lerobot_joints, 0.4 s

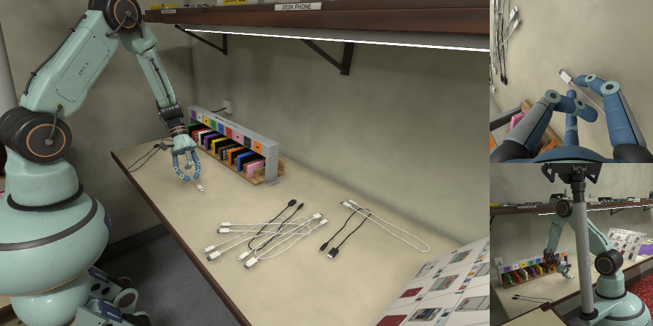R joints -18 33 119 131 -51 156, 368 -20 41, -6 -60 -79, 9 79 -61, 26, tips 0 29 102, 15 8 147, -15 9 147. Torso joints 287. Base. Camera 2 -806 536, 54 70 -46, 80 -60 1
{"j1.pos": -17.9, "j2.pos": 32.6, "j3.pos": 119.4, "j4.pos": 130.9, "j5.pos": -50.8, "j6.pos": 156.4, "grip.pos": 19, "thumb_x.pos": 0.0, "thumb_y.pos": 28.8, "thumb_z.pos": 102.1, "index_x.pos": 14.9, "index_y.pos": 8.4, "index_z.pos": 146.9, "middle_x.pos": -15.2, "middle_y.pos": 8.9, "middle_z.pos": 146.6, "t1.pos": 287.4, "forward.pos": 0.0, "left.pos": 0.0, "turn_left.pos": 0.0}

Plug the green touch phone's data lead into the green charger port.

{"j1.pos": -15.1, "j2.pos": 36.4, "j3.pos": 116.9, "j4.pos": 129.3, "j5.pos": -49.5, "j6.pos": 156.3, "grip.pos": 18, "thumb_x.pos": 0.0, "thumb_y.pos": 28.7, "thumb_z.pos": 102.1, "index_x.pos": 14.8, "index_y.pos": 8.3, "index_z.pos": 146.9, "middle_x.pos": -15.2, "middle_y.pos": 9.0, "middle_z.pos": 146.6, "t1.pos": 287.3, "forward.pos": 0.1, "left.pos": 0.0, "turn_left.pos": 0.0}
